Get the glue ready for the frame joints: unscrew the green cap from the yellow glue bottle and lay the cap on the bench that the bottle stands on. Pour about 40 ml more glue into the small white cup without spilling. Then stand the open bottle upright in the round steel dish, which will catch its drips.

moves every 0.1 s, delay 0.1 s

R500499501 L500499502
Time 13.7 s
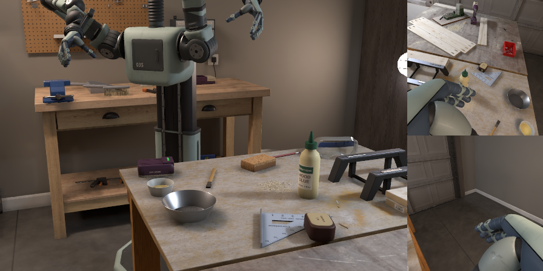C515 R402529603560566456437506423081t513490603i518589604m503590605r489590602e352480700 L529504605433562459429461558080t513510603i518411604m503411605r489410602e488454669

R500502501 L500502502
R500508502e500509499 L500508501e500509499
R500516502e500517500 L500515501e500518499
R500522501e500522499 L500522501e500522499
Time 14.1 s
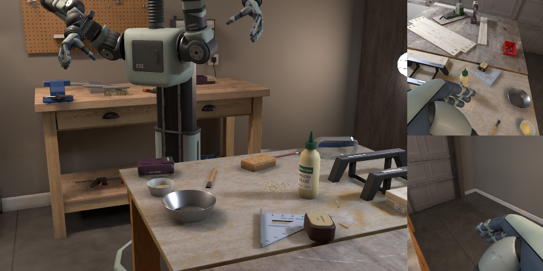C515 R402532603560566456437506423081t513490603i518589604m503590605r489590602e352481699 L529507605433562459429461558080t513510603i518411604m503411605r489410602e488455669

R500525501e499523497 L500526501e500521498
R500524502e499522498 L500524502e500521498
R500520501e500521499 L500519502e500521499
R500518501e500521500 L500518502e500521499
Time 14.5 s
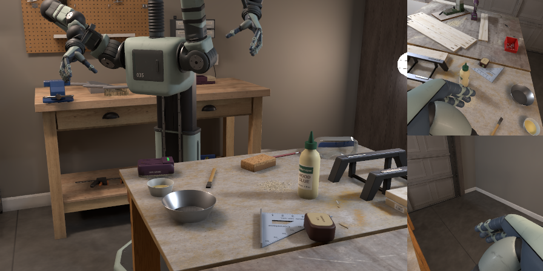C515 R402543603561566456437507423081t513490603i518589604m503590605r489590602e351491699 L529518605432562459429460558080t513510603i518411604m503411605r489410602e488465668

R500520502e500521499 L500520501e500521499
R500519502e500521500 L500520501e500521499
R500518501e500521500 L500519501e500521500
R500514501e501519501 L500514502e500520502
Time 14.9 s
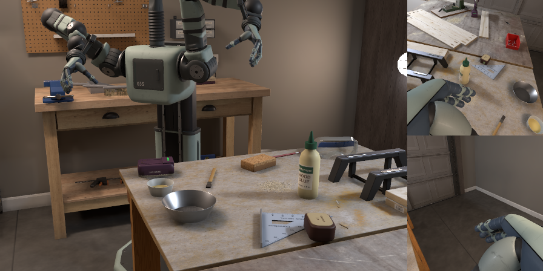C515 R402551603561566456437507423081t513490603i518589604m503590605r489590602e351500699 L529527605433562459429461558080t513510603i518411604m503411605r489410602e488474668

Re501511501 L500506502e500513502
hold
hold
hold
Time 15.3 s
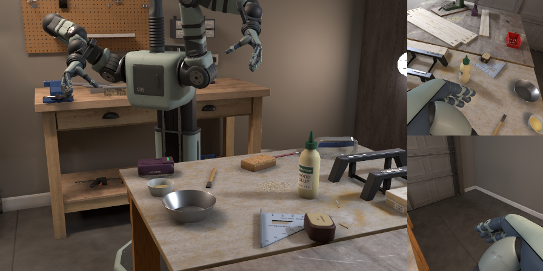C515 R402554603560566456437506423081t513490603i518589604m503590605r489590602e352505700 L529529605433562459429461558080t513510603i518411604m503411605r489410602e488479669

R500501501
hold
Rm500497500 L500500501
Ri498500500m500480498r500487501
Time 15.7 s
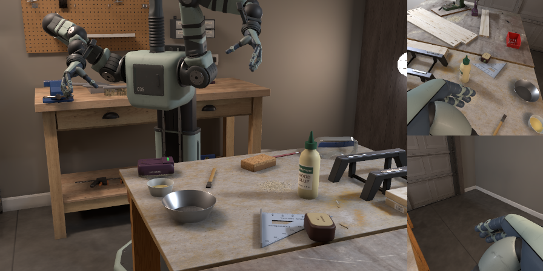C515 R402554603560566456437506423081t513490603i518589604m503590605r489590602e352505700 L529529605433562459429461558080t513510603i518411604m503411605r489410602e488479669

Ri496500500m501457483r500463494
Ri495500500m502452463r502447471
Rm501468462r502457456
Rm501487475r502480462
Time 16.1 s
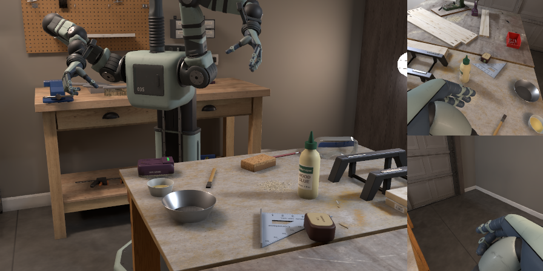C515 R402554603560566456437506423063t513490603i514589604m504543582r490544588e352505700 L529529605433562459429461558080t513510603i518411604m503411605r489410602e488479669

Rr501495480
Rm500499495
Rt500501500i500499500r500500496
R500500502499500499500t500504501i500495501m500500497 L504503499499499500500
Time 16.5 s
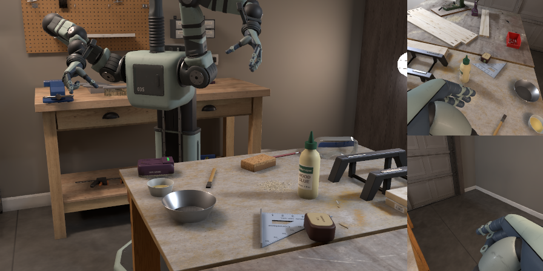C515 R402554603561566456437507423060t513490603i513587604m505537564r492533559e352505700 L529529605433562459429461558080t513510603i518411604m503411605r489410602e488479669

R499499503498500499500t500507501i500492501 L509507496497497500500
R497499505497500498500t500508501i500497500r500500499 L516514491494495499500
R496499507496500496500t500507501i500501499 L523521487492493498500
R494499508495501495500t500505500i500503498 L529528482490490498500
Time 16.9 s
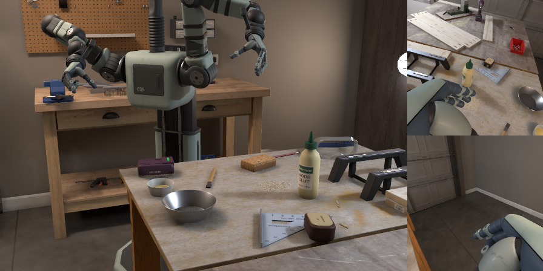C515 R401554604562563454437506423047t513497604i513577607m505537562r491534556e350506701 L534534601436560452425465557080t513510603i518411604m503411605r489410602e490479666

R494499508494501495500t500505500i500504498 L533533478487488498500e524510467
R494499509493500494500i500503498 L536537477486486498500e527517457
R494499509493500494500t500501500i500505499 L535537477485486498500e530519460
R493499510493500494500t500510500i500497500m500500499r500500499 L533538476484485498500
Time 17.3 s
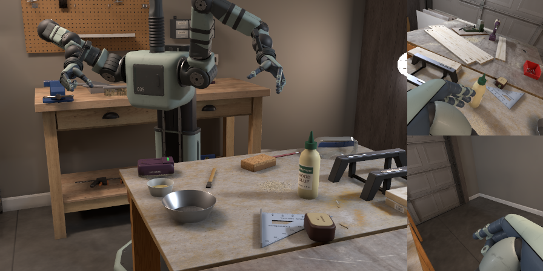C515 R399553607567553448437504423042t513502605i513577607m505537562r491534556e344511706 L549548591448550431415477548080t513510603i518411604m503411605r489410602e501483653

R493499511493500494500t499500500i500507498m501500500r501500500 L532538476483484498500
R494499510493501494500t499500500i500503499m500500501r501500500 L530539476481482497500
R493499510494501494500t500496500i500502499m500500501r500500501 L528541475480481497500
R493499509494500494500 L524542476480481497500
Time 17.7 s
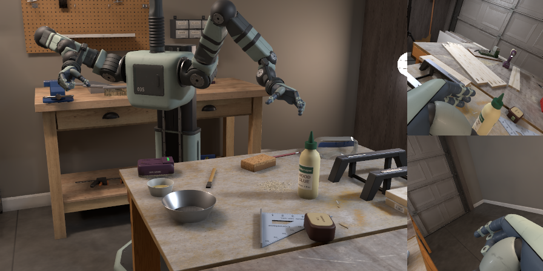C515 R396553611570542443436502423043t512504605i513582606m505537562r492534555e338517712 L563565579469531410405490529080t513510603i518411604m503410605r489410602e517494640

R494499509494500494500i500497500r499500500 L519541477481482497500
R494499509494500495500i500497500 L513536479483485497500
R494499509494500495500 L509532482485487498500
R496498507495501496500i500498500 L507524487490491499500
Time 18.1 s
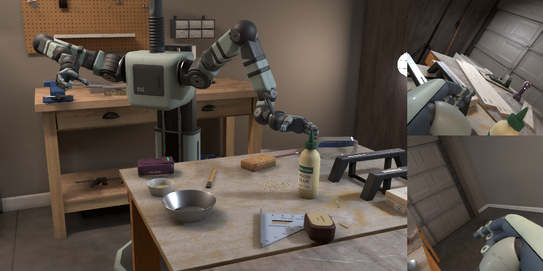C515 R393552614573531439436501423042t513503605i513577606m505537563r491534556e334525718 L572582569493507401400499507080t513510603i518411604m503410605r489410602e535511633

R497499505t501522499i501480500m500500498r500500498 L504516491495495500500
R497499503499500499500t500501500i500501500m500500499r501500500 L501509495498498500500
R498500502t500503500i500498500
Rt499489500i499509499m500500501r500500501
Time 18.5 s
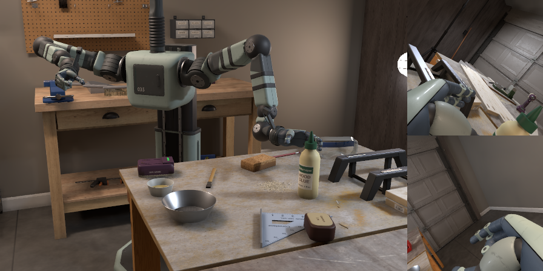C515 R392552615574526438436500423025t513514605i513566607m505537562r491534555e332528720 L574588565500500400400500500080t513510603i518411604m503410605r489410602e547523635

hold
hold
R500499501
hold
R499499502 L499498502
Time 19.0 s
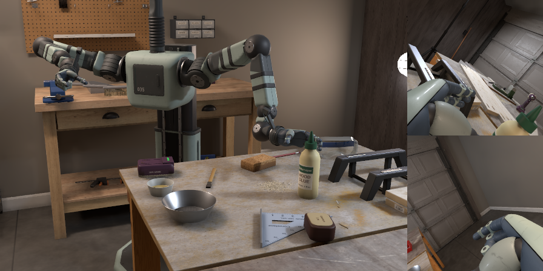C515 R392552615574526438436500423041t512503605i512575606m505537562r491534556e332528720 L574588565500500400400500500080t513510603i518411604m503410605r489410602e547523635

hold
L499498502
R500499502
hold
L500499500
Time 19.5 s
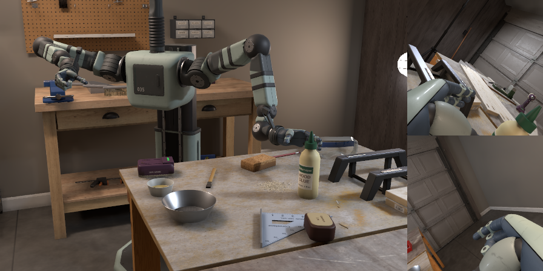C515 R392552616574526438436500423041t512502605i512575606m505537562r491534556e332528720 L574588565500500400400500500080t513510603i518411604m503410605r489410602e547523635

L500500496
L500502491
L500505483
R500499501 L499508476
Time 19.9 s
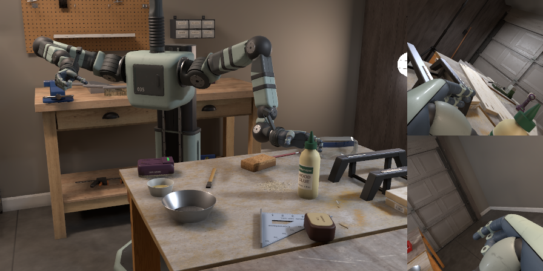C515 R392552616574526438436500423041t512502605i512575606m505537562r491534556e332528720 L574589562500500400400500500080t513510603i518411604m503410605r489410602e548524635

L500510470
L500510467
L500509467
L500508469
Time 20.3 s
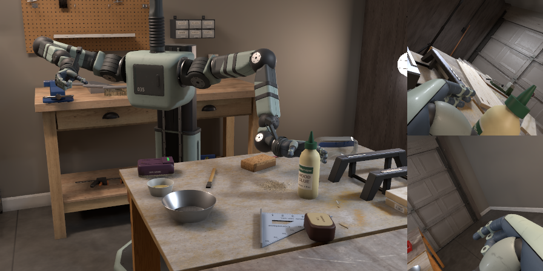C515 R392552615574526438436500423041t512502605i512575606m505537562r491534556e332528720 L574593550500500400400500500080t513510603i518411604m503410605r489410602e552535635

L500506472
L500505476
L499503481500500500500
L498502486
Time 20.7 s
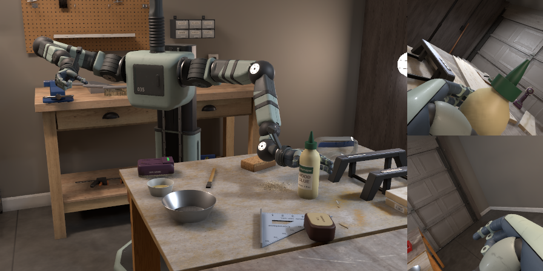C515 R392552615574526438436500423041t512502605i512575606m505537562r491534556e332528720 L574596537500500400400500500080t513510603i518411604m503410605r489410602e550545631

L499500492
L499499496
hold
hold
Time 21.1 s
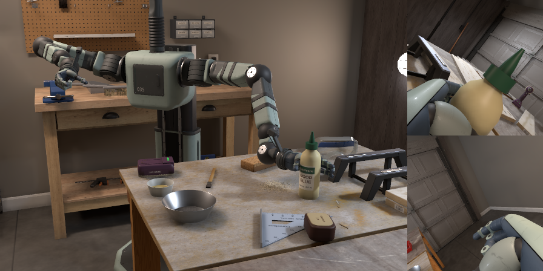C515 R392552616574526438436500423041t512502605i512575606m505537562r491534556e332528720 L574597532500500400400500500080t513511603i518411604m503410605r489410602e548548628

hold
hold
hold
L500498502
hold
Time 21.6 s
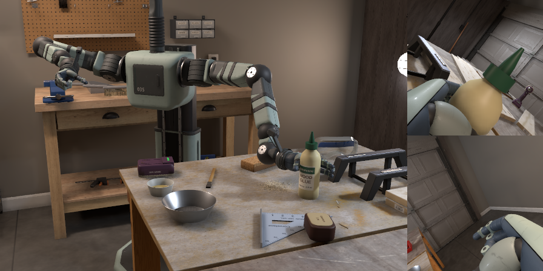C515 R392552616574526438436500423041t512502605i512575606m505537562r491534556e332528720 L574597532500500400400500500080t513511603i518411604m503410605r489410602e548548628

hold
Li500501500m500501500r500501500
Li500504501m500504500r500504500
Li500505501m500505500r500505500
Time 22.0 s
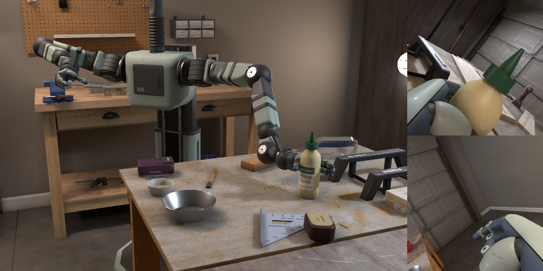C515 R392552615574526438436500423041t512502605i512575606m505537562r491534556e332528720 L574597532500500400400500500080t513511603i518412604m503411605r489410602e548548628

Li500507501m500505500r500505500
Li500506500m500505500r500505500
Li500505500m500505500r500505500
Li500504500m500505500r500505500
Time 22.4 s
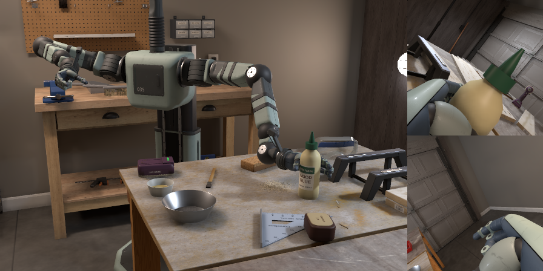C515 R392552615574526438436500423041t512502605i512575606m505537562r491534556e332528720 L574597532500500400400500500079t513511603i518420605m503417605r490417602e548548628

Li500505500m500505500r500505500
Li500505500m500505500r500505500
Li500504500m500505500r500505500
Li500505500m500505500r500505500
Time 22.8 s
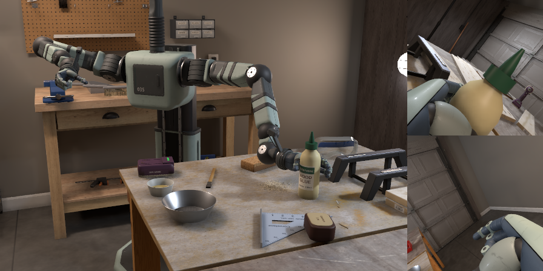C515 R392552615574526438436500423041t512502605i512575606m505537562r491534556e332528720 L574597532500500400400500500074t513511603i518425605m503423605r490423602e548548628

Li500505500m500505500r500505500
Li500505500m500505500r500505500
Li500505500m500505500r500505500
Li500505500m500505500r500505500
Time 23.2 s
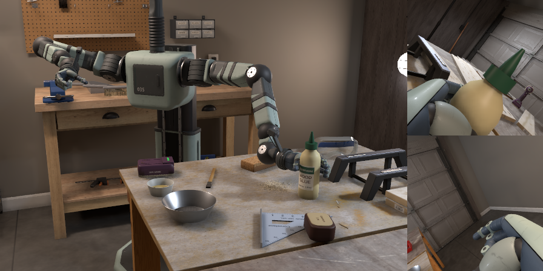C515 R392552615574526438436500423041t512502605i512575606m505537562r491534556e332528720 L574597532500500400400500500068t513511603i518431605m504429605r490429602e548548628

Li500505500m500505500r500505500
Li500505500m500505500r500505500
Li500505500m500505500r500505500
Li500505500m500505500r500505500
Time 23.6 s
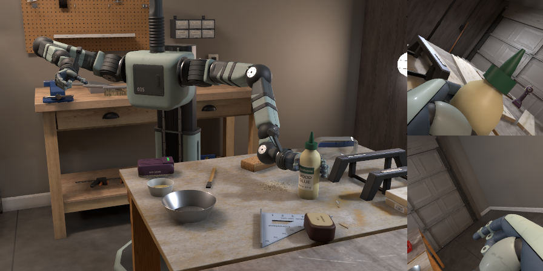C515 R392552615574526438436500423041t512502605i512575606m505537562r491534556e332528720 L574597532500500400400500500062t513511603i517437605m504435605r490435602e548548628

Li500505500m500505500r500505500
Li500505500m500505500r500505500
Li500505500m500505500r500505500
Li500501500m500505500r500505500
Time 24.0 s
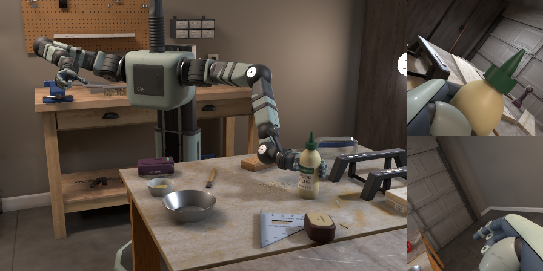C515 R392552615574526438436500423041t512502605i512575606m505537562r491534556e332528720 L574597532500500400400500500057t513511603i517442606m504441605r490441602e548548628

Lm500505500r500505500
Li500499500m500505500r500505500
Lm500505500r500505500
Lm500505500r500505500
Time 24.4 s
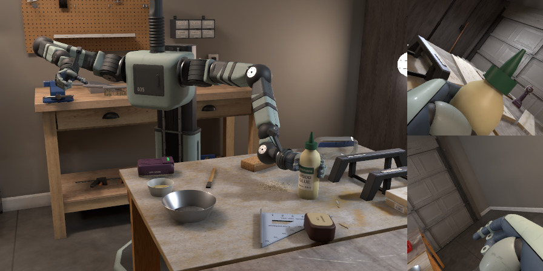C515 R392552615574526438436500423041t512502605i512575606m505537562r491534556e332528720 L574597532500500400400500500054t513511603i518442606m504447605r490446602e548548628

Lm500505500r500499500
Lm500505500r500499500
Lm500505500
Lt500492502i500503499m500501499r500501499
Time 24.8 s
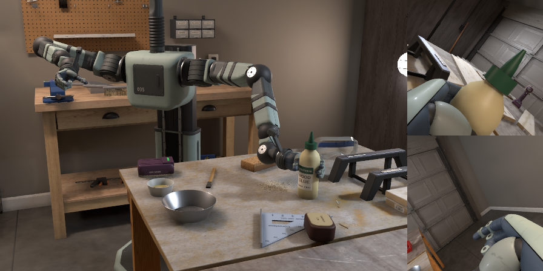C515 R392552616574526438436500423041t512502605i512575606m505537562r491534556e332528720 L574597532500500400400500500052t513511603i518442606m504452606r490446603e548548628

Lt500471504i500514496m500506497r500504499
Lt502451499i499523491m500511493r500506498
Lt503444492i499527488m501516491r501508497
Lm501516490r501509497
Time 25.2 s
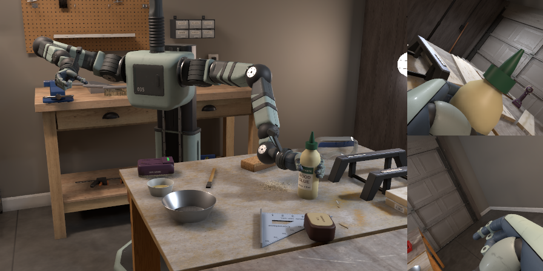C515 R392552616574526438436500423041t512502605i512575606m505537562r491534556e332528720 L574597532500500400400500500032t514495606i517446604m503453605r489448602e548548628

Lt501457490i500524489m502515491
Li500524490
Li499523490
hold
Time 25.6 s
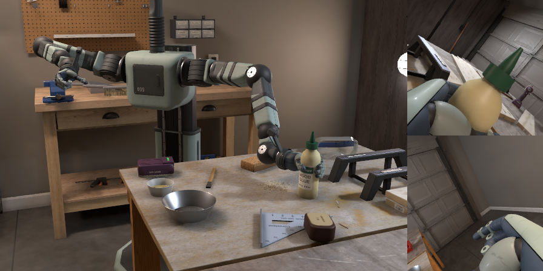C515 R392552615574526438436500423041t512502605i512575606m505537562r491534556e332528720 L574597532500500400400500500026t515489606i517447603m504454604r490449602e548548628

hold
L499495501
L499491502
L497484502
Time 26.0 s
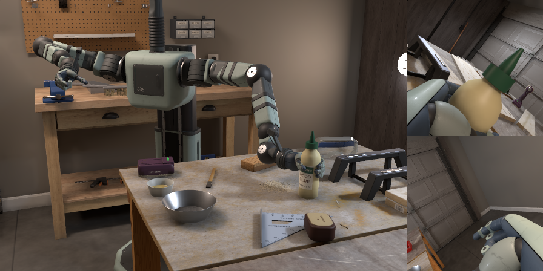C515 R392552615574526438436500423041t512502605i512575606m505537562r491534556e332528720 L574597532500500400400500500026t514489605i518448603m504454604r490449602e548548629

L494478503500501500500t500461491i498522491m500514493
L487473504500505500500
L480472505499510500500
L470475506499516499500i497521492e495471502
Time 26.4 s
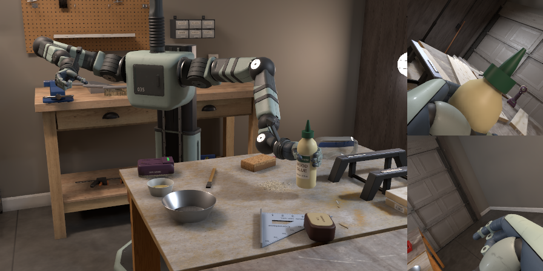C515 R392552615574526438436500423041t512502605i512575606m505537562r491534556e332528721 L571589532497500400400500503026t513489605i520448603m506453604r490448602e551542632

L461479509499521499500e486468496
L455484511500522499500e479471491
L452489512500522499500
L447493513500521499500t503460491
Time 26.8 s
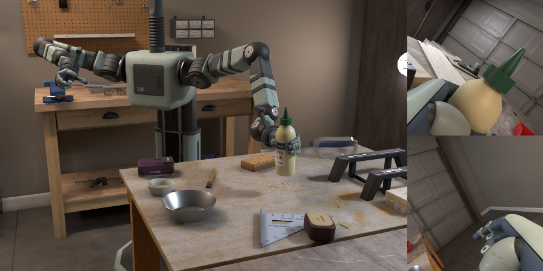C515 R392552615574526438436500423041t512502605i512575606m505537562r491534556e332528720 L552580536466500406406501534026t512489605i518447603m507454604r490448602e546529631

L445497514500519500500
L445498515500516500500
L445499516500515500500
L444499517499515501500
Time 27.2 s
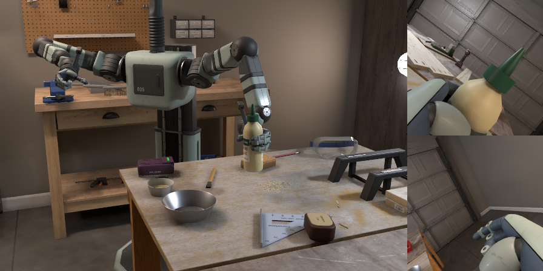C515 R392552615574526438436500423041t512502605i512575606m505537562r491534556e332528720 L528580542442501418418502558026t512489605i518447603m507454604r490448602e535524625

L445499518499514501500e497507495
L445499519500514500500e516509505
L447498520500513500500e524512509
L446498522500513500500t504460491i499521492e524517509
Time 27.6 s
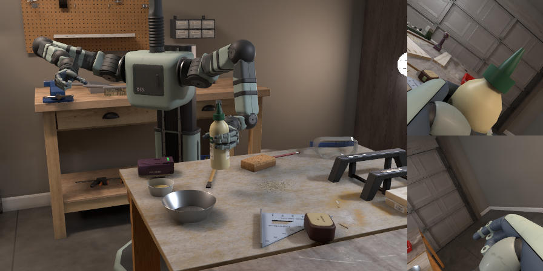C515 R392552615574526438436500423041t512502605i512575606m505537562r491534556e332528720 L503580549427500432432502573026t512489605i518447603m507454604r490448602e533527623

L445498522500513500500e519519506
L445498522500513500500e509519501
L445498523500513500500m499512494r501508497e496514494
L447498524500512500500e492514492
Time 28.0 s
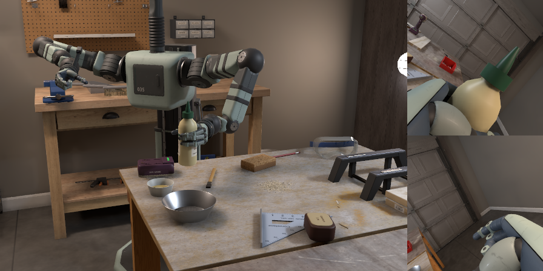C515 R392552616574526438436500423041t512502605i512575606m505537562r491534556e332528720 L480580559416500446446502584026t515489606i514447603m506454604r490450601e540534625

L447498525500511500500e489514490
L448499526500511500500i501523490r501506498e485513488
L448499527500511500500i501521492r501507498e478511486
R500501502499501499500 L448499528500511500500e477513487
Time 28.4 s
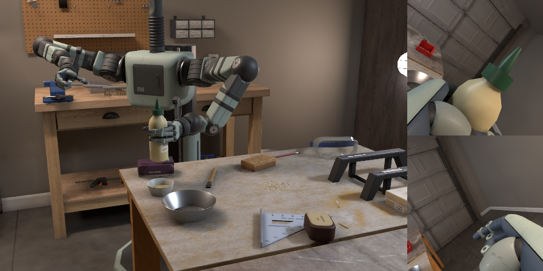C515 R392552615574526438436500423041t512502605i512575606m505537562r491534556e332528720 L459580568409500459459502591026t515490606i516447603m506454604r490450601e535540620

R501503502498502498500 L448499529500510500500m497513493e475515487
R504506503497503497500 L450499529500510499500e474514489
R506510503495505496500 L451499530500510499500e469510489
R508513503493508495500 L453499530500510500500e468510491
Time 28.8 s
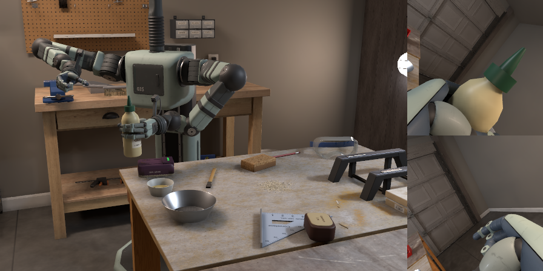C515 R393553616572521434433500426041t512502605i512575606m505537562r491534556e332529719 L434579581403500475475502597026t515490606i520448603m508454604r491449602e525546615

R509515503493509493500 L455500529500509500500e472514492
R510514502493509494500 L460498527500508500500e473511494
R512512500493510495500e503544464 L464498526499507500500
R512509498494510496500e510553458 L471499521499506500500
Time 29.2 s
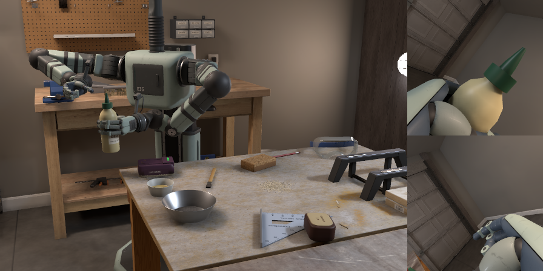C515 R397559616564509424424499435041t512502605i512575606m505537562r491534556e331539711 L415579593401500487487502599026t515490606i520448603m508454604r491449602e512551611

R511507495496509497500e517555457 L480500516500504500500
R511504494497508498500e526558457 L485498512500503500500
R513504495498507498500e535568463 L489499510500503500500
R512505496498507499500e544582477 L492498508500502500500
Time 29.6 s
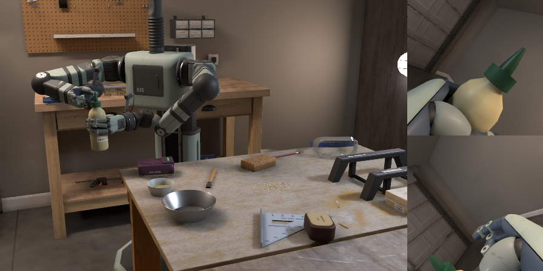C515 R402562614555503417417500445041t512502605i512575606m505537562r491534556e338562693 L405579599400499493493502600026t515490606i520448603m508454604r491449602e503553610

R508505496498507499500e551587496 L495500506
R504503497498507499500e548568503 L496499505t503460490
R502503498499506500500e537541503
hold
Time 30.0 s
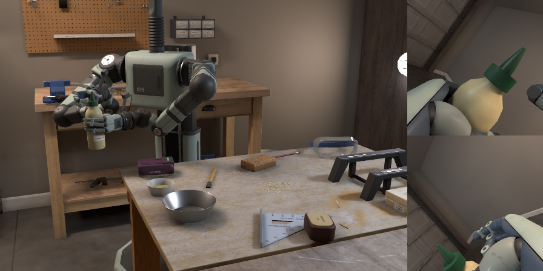C515 R404564611547500412412500453041t512502605i512575606m505537562r491534556e358595688 L403579601400499494494502600026t515489605i520448603m508454604r491449602e500554610

hold
R500499501499501500500
hold
hold
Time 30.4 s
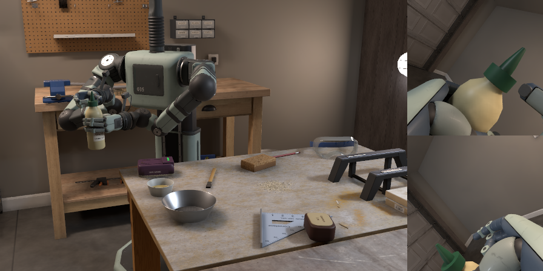C515 R404565611545500411411500455041t512502605i512575606m505537562r491534556e363600689 L403580601400500494494502600025t515489605i520448603m508454604r491449602e500554610

hold
hold
R502499503
L501500502i497521491m497513494
hold
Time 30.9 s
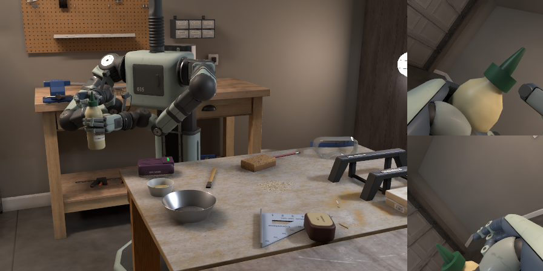C515 R404565611545500411411500455041t512502605i512575606m505537562r491534556e363600689 L403580601400500494494502600025t515489605i520448603m508454604r491449602e500554610

R501499502 Lt503461491m498512495r501508497
Lt502461491m502506499r501506498
hold
R501499501i500499500e501502501 Lm501508497
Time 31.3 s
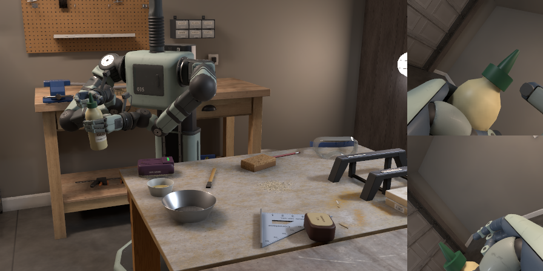C515 R405564611545500411411500455041t512502605i512575606m505537562r491534556e364600688 L403580601400500494494502600025t516488605i514447603m503454605r491452601e500554610

R502499499501500499500t500502500i500497500e504504501 Lt500461491i503522492m501510495
R503500496502500499500e506504499
R505500493502500498500i500497500e508503496
R507501490503500497500t500502500i500496500e511504494 Lt499461491r500505499
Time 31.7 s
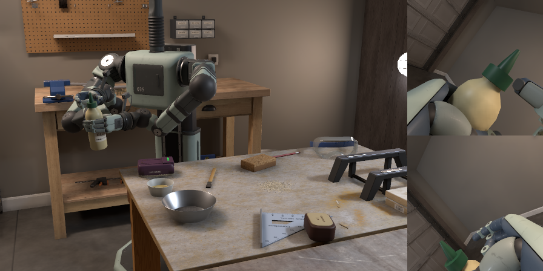C515 R406565609545501411411502455038t512504605i512573606m505537562r491534556e366602688 L403580601400499494494502600025t516488605i514447603m504454605r491452601e500554610

R508502487504500497500i500497500e515505494
R508502486504500497500t500502500e516506495
R507501488504500497500t500502500e514504495 Lt499461491m500509496r500507497
R505501491503500498500e512503495
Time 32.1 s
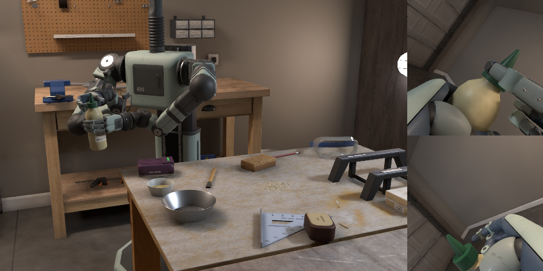C515 R409566603546504411411509455035t512506605i512570606m505537562r491534556e373604686 L403580601400499494494502600025t515488605i514447603m504454605r490451602e500554610

R504501494502500498500t500502500e510504498
R503500497t500502500e507504500
R502499500t501508499i501490499m500500499r500500499 Lt499461490m501508496r501506498
R501499501500500500500t502525496i503474494m500500497r500500498
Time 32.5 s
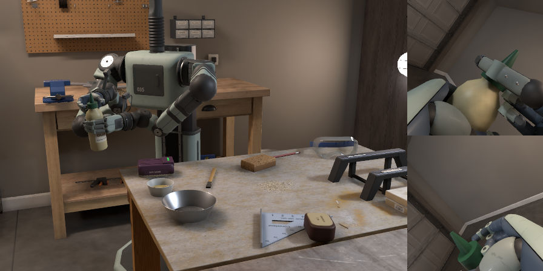C515 R410567600546505411411512455033t512507605i512570606m505537562r491534555e377605685 L403580601400499494494502600025t514488605i514446603m502454605r490452601e500554610

Rt500500499i500502500m500500501r500500501
Rm500500501
Rt500498500i499505501
Rt501523495i502476494m500500499r501500500
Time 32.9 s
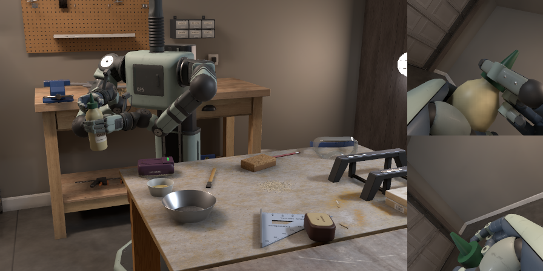C515 R410567600546506411411512455024t513514604i513564605m505536562r491534554e377605685 L403580601400499494494502600025t513487605i513446603m502454605r490451602e500554610

Rt504542485i506457482m500500497r500500498
Rt506546476i508456473
Ri508461475m500500497r500500498
Rt507544475i508461475m500500498r500500498
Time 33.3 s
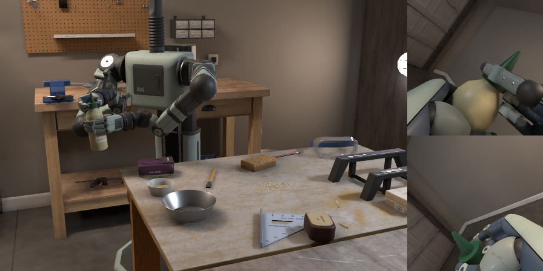C515 R410567600546506411412512455012t512521603i513555604m505537558r492534552e377605685 L404580601400499494494502600024t511487605i514446603m502454605r490451602e500554610

Rm500500498 L499499502500500499500
Rm500500498r500500498
hold
Rm500500498r500500498 Lt501462490m502508497r501506498
